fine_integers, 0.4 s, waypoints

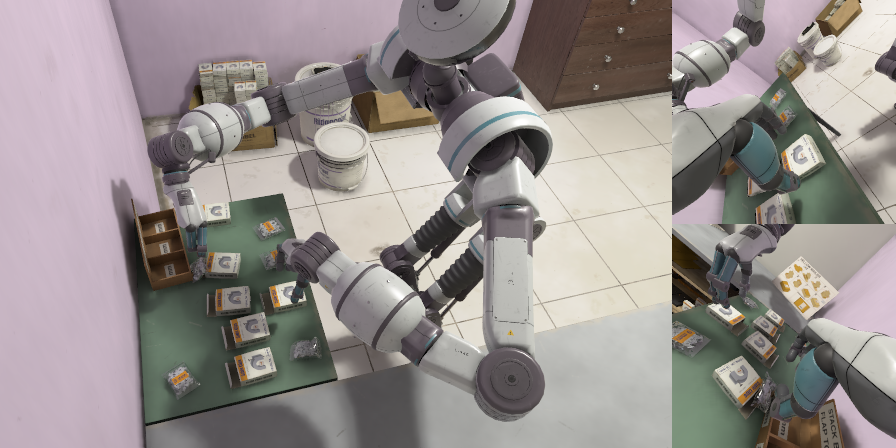R 741 0 908, 7 17 -98, -5 98 17, 28, tips 24 24 134, 25 91 135, 9 54 93. L 538 151 882, 25 -1 -97, 3 100 0, 78, tips 21 -9 153, 30 -107 155, 6 -107 155. Base. Camera 728 979 2036, -23 -63 -74, -95 31 3
74134,-19,90836,-707,30536,2626,2819,2388,2381,13409,2468,9081,13517,857,5397,9262,53800,15133,88230,510,28926,-30,7796,2124,-878,15350,2999,-10690,15481,562,-10738,15472,0,0,0

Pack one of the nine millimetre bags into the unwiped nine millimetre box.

74167,-10,90782,-708,30534,2627,2501,2459,2659,13349,2471,8804,13485,858,5450,9281,56302,15609,88232,869,28918,-76,7198,2130,-1453,15350,2997,-10321,15480,561,-10538,15472,11,5,0
